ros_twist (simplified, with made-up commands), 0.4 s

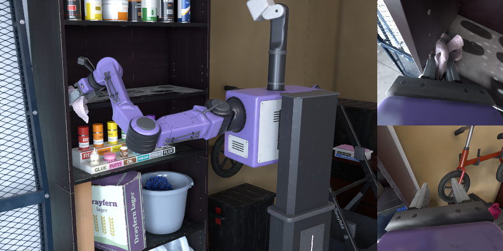R 458 -211 955, 99 -17 0, -17 -99 0, 55. L 477 594 1178, 74 39 -54, 47 -88 0, 23. Base. Camera -1060 1059 1422, 83 -52 -22, -53 -85 0

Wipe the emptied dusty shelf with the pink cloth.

right_twist: {linear: {x: 0.000, y: 0.000, z: 0.000}, angular: {x: 0.00, y: 0.00, z: 0.00}}
right_gripper: {position: 0.055}
left_twist: {linear: {x: 0.225, y: 0.032, z: 0.002}, angular: {x: -0.01, y: 0.00, z: 0.07}}
left_gripper: {position: 0.015}
cmd_vel: {linear: {x: -0.001, y: 0.000}, angular: {z: 0.003}}
